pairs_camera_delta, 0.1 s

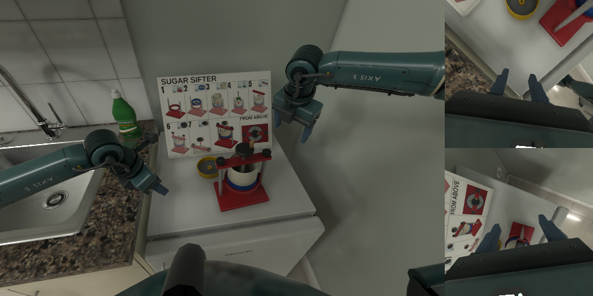R 201 -51 556, 16 57 81, 68 53 -51, 80. L -184 110 549, 25 52 82, 70 49 -52, 42. Base. Head -8 43. Camera 1429, 0 -73 -68

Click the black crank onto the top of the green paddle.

R: position x=+20 y=-5 z=+7 rotation rx=+1.2 ry=-0.9 rz=-4.2 | L: position x=+0 y=+0 z=+0 | base forward=+0 left=+0 turn_left=+0.0
